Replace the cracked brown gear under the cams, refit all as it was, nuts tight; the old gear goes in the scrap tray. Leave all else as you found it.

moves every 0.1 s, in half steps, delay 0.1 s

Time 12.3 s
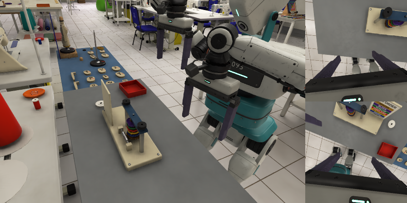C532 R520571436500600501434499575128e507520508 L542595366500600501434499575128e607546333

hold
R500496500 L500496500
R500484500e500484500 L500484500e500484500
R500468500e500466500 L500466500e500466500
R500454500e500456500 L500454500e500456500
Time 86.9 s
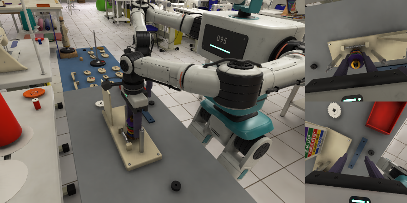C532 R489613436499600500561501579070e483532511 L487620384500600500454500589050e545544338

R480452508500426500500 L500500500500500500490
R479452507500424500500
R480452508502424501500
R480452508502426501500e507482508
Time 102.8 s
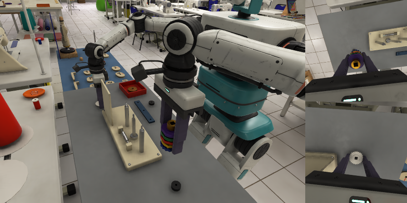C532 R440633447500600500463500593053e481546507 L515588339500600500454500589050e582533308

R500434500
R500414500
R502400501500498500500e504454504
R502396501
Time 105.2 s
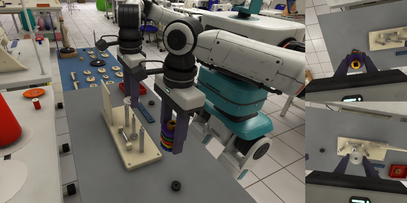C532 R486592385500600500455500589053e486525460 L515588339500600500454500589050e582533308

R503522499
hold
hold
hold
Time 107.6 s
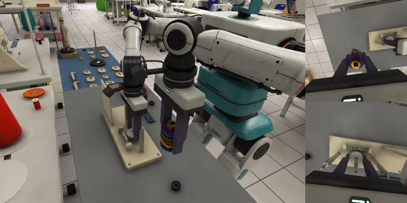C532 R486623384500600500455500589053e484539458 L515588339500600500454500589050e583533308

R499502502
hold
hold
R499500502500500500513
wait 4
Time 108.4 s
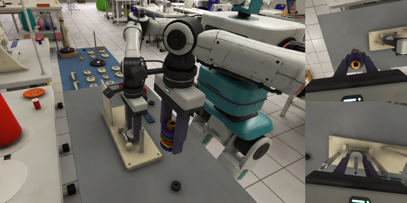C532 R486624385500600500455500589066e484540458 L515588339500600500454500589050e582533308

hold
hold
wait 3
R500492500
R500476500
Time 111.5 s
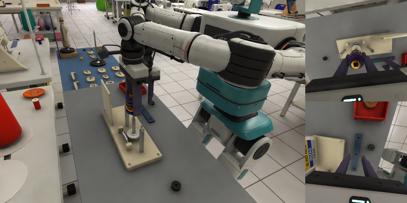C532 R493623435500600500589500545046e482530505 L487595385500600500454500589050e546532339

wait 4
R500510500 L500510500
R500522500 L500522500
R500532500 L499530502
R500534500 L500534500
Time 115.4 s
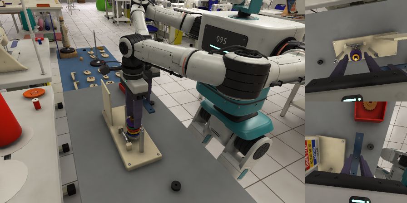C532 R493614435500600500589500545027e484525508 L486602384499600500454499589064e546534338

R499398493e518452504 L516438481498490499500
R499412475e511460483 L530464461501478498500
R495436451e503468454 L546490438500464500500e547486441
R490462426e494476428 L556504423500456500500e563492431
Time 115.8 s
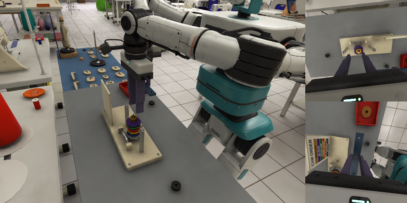C532 R493593431500600500589500545027e486516504 L491590379500600500444500583044e552529331

R488484407e492486409 L561508418500452500500
R486498397e494494399 L563508418501452498500
R485500394 L565508418501452498500
R485500394 L565508418501452498500
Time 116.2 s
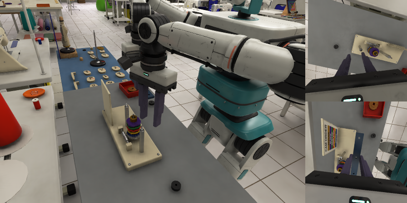C532 R490590411501600501589499545027e485514482 L505591361499600500418500558044e569530316

R485500394 L563510418500452500500
R487506404 L558520424498448499500
R488512420 L551534434499442497500
R491522446 L538546450501434498500e550514480
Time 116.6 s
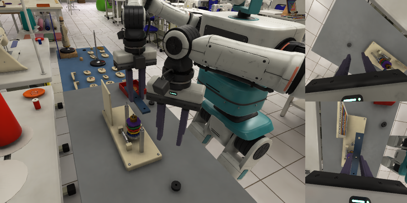C532 R488591389501600501589499545027e488517462 L518595344499600500402499522044e586533307

R494532472 L524550470500428500500
R496530491 L512556484500424500500
R498514499499500502500 L505564494500424500500
L502568496500424500500
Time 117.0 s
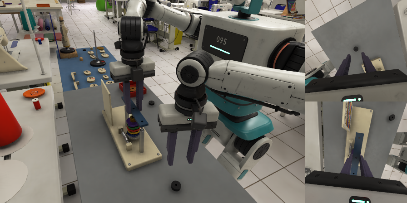C532 R487596384500600500589500545027e488520459 L523607338500600500405500468044e591537305

L501566498500426500500
L500556500500438500500
L499542502500456500500
L499524502499474502500
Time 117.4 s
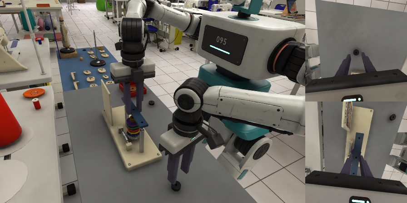C532 R487596384500600500589500545027e488520459 L523620337500600500432501427044e590542305

L500510500499488502500
R500500500
hold
hold
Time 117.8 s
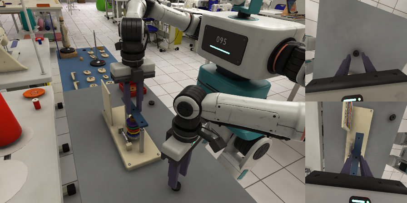C532 R487596384500600500589500545027e488520459 L523622337500600500439500421044e590543305

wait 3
R500502500
R500506500
R500510500
R500510500
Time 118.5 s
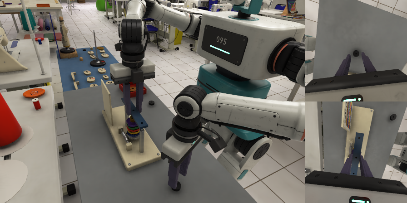C532 R487598384500600500589500545027e488521459 L523622337500600500439500421044e590543305

R500510500
R500510500
R500510500
R500510500
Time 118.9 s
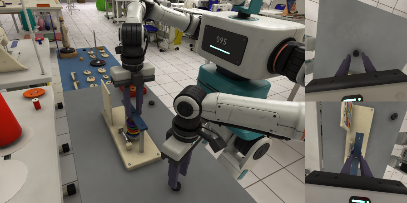C532 R487600384500600500589500545027e488522458 L523622337500600500439500421044e590543305

R500510500
R500510500
R500508500
hold
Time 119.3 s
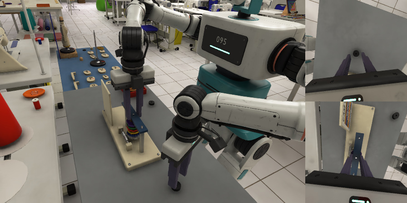C532 R487602384500600500589500545027e487523458 L523622337500600500439500421044e590543305

hold
R500502500500500500519 L498510499e495498502
L497522501e489502504
L497532501
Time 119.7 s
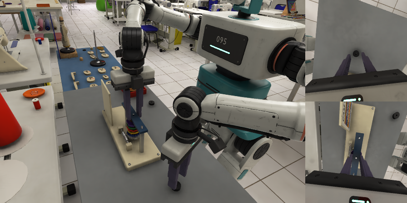C532 R487602384500600500589500545038e487523458 L523624337500600500439500421044e589543305

L497536501
L498532499
R500496500 L498524499500500500460
R500480500 L500512500500500500460
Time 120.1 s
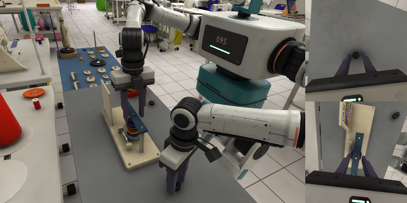C532 R487602384500600500589500545046e487523458 L522631337500600500439500421044e588546305

R499462502 L500504500500500500460
R498448508500498500500
R499444520500492500500e505468522 L500500500500500500460
R501462547500472500500e494474548 L499500502500500500490
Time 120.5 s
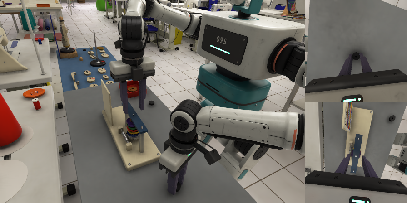C532 R486592386500600500588500547046e488518461 L522632337500600500439500421029e588546305

R500484576500452500500 L499500502500500500490
R497498597500438500500 L500500500500500500490
R501504606503434499497 L500498500500498500500
R510512606503432499500 L500486500500488500500
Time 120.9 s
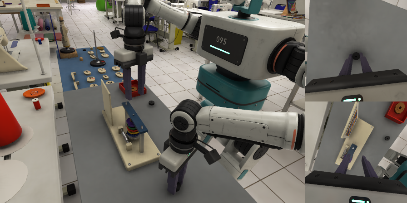C532 R486590405500600499561501579046e484518481 L522632337500600500439500421028e588546305

R520522604502432501500 L500470500500472500500
R528532601502432501500e499520596 L500448500500450500500
R534538597503432499500e505522589 L500430500500434500500
R537540597503434499500 L500420500500426500500
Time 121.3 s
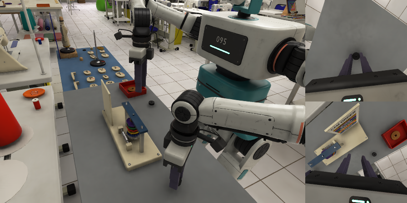C532 R492596427499600499513501599043e483522502 L522621337499600500469500405028e589542305

R538542595503434499500 L500418500498422499500
R537546592503430499500 L500418500498420499500e503460504
R532552583503430499500 L499420502500418500500
R524570559500430500500 L495426506500418500500
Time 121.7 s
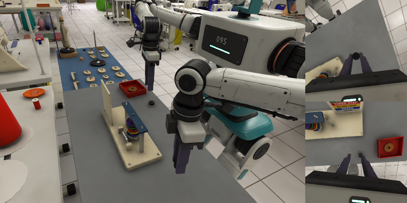C532 R500607447500600500462500593043e488531521 L522603338499600500529500404028e590534306

R514582534500434500500e507536526 L489436513501420498500
R505572516503448499500 L480450522501420498500
R500548504502466501500 L469462531500420500500
R498524499500484500500 L458478544500420500500
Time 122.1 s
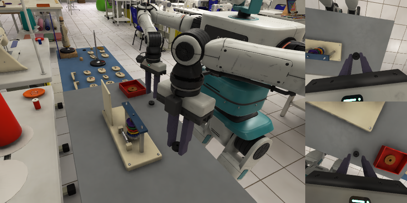C532 R501621452500600500430500571043e488538524 L518591342500600500578500437028e585528309

R500508500500496500500 L451490554499420502500e442476531
L448498559499420502500e438474539
L446500560499420502500
L443500561502420501500
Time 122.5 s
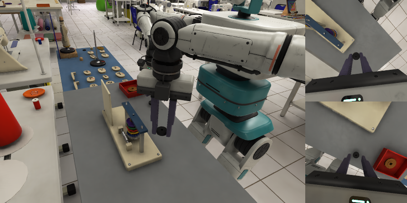C532 R502623452500600500428500570043e488538524 L507590355500600500600500493028e571523317

L446500560502420501500
L454506553499426502500
L462510541499438502500
L476520526499464502500
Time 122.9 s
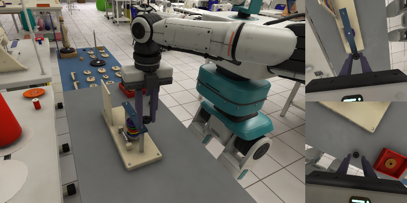C532 R501622452500600500428500570043e488538524 L496591366500600500589500545028e560521326

L488528512502488501500
L496522504502498501500
hold
hold
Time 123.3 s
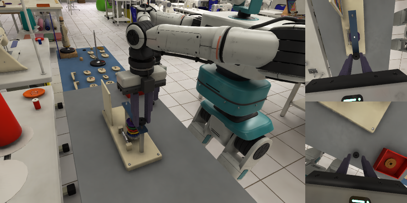C532 R501622452500600500428500570043e488538524 L495595368500600500586500550028e558523328

hold
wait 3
R500510500 L501504498
R500522500 L502508496
R500532500 L502510496
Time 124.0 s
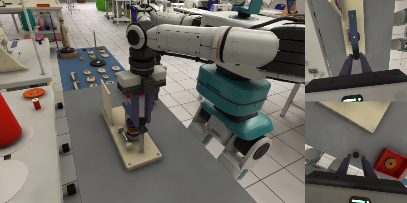C532 R502624452500600500429500570043e487539523 L495596368500600500586500550028e558524327

R500534500 L501510498
R499532502 L501510498
R500524500 L500510500
R500514500
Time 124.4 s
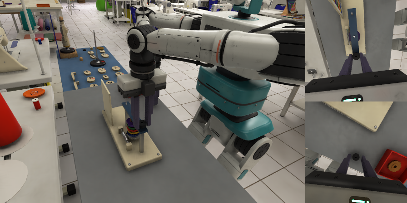C532 R501631452500600500429500570043e487542522 L495598367500600500587500550028e558525327

L500502500
hold
R500500500500500500460
R500500500500500500460
R500500500500500500460
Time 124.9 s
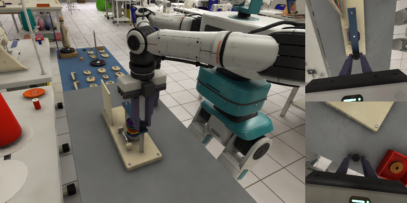C532 R501632452500600500429500570043e487543522 L495598367500600500586500550028e558525327

hold
R500498500500500500461
hold
R500500500
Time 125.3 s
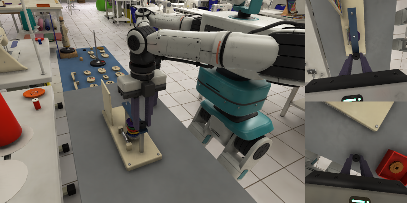C532 R501632452500600500429500570028e487543522 L495598367500600500586500550028e558525327

hold
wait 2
R500484500 L500502500500546500500
R499462497 L500502500500592500500
R495436493 L500502500500610500500
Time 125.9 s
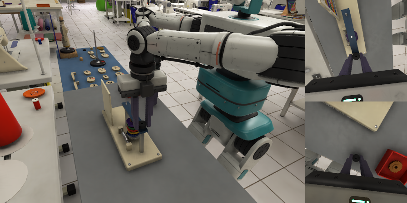C532 R501628452500600500429500570028e487541523 L495598367500600500598500519028e558526326

R486418488500498500500e505460498 L500502500500612500500
R472414475500492500500e500454487 L502502501500614500500
R461418463500486500500 L502502501498614499500
R451422455500484500500 L502502501498612499500
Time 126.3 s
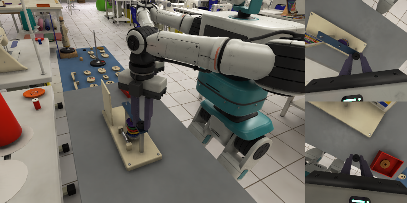C532 R496610447500600500425500566028e487532521 L495598367500600500580500440028e557529326

R446426451500484500500 L503502499500612500500
R446432451500484500500 L503502499499612497500e501504498
R451436455501484503500 L503502499499612497500
R461450465501488503500 L503502499499612497500
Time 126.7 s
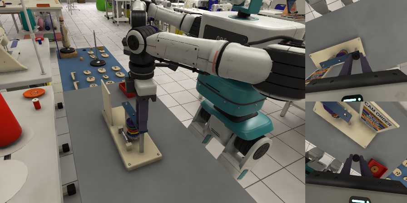C532 R485595436500600500417500556028e485526512 L494598367499600500508500400028e557531325

R474468476500492500500 L504502497499612497500
R487484487 L504502497498612499500
R496496496499500502500 L504502497498610499500
R500500500 L504502497498610499500
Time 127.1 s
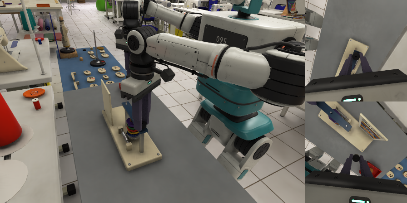C532 R481590433500600500415500553028e484525508 L495598368499600501432500427028e557533325

L503502495498612499500
L503502495498612499500
L503502495498612499500
L503502495498612499500e496500503
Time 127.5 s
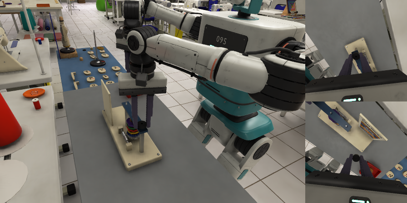C532 R481590433500600500415500553028e484525508 L495598368500600501400500502028e557535325

L500502496497612501500
L500502496497612501500
L500502496498610499500
L500502496498610499500
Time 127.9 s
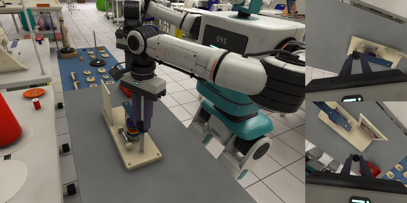C532 R481590433500600500415500553028e484525508 L495598368500600501434500576028e556536325

L500502496499612502500
L499502497500612500500
L499502497498604499511
L499502497500570500500
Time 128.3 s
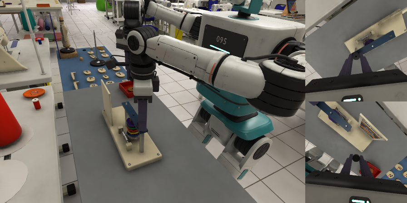C532 R481590433500600500415500553028e484525508 L495598367500600500510500599028e556538325

hold
L498502499497466501500
L498502499499414502500
L500500500500392500500e502486501
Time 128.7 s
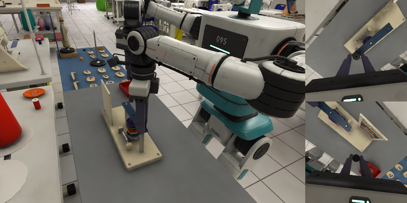C532 R481590433500600500415500553028e484525508 L495599367500600500492500600039e556538325

L500500500500388500500
L499500502500388500500
L500500500500388500500
L500500500499388502500
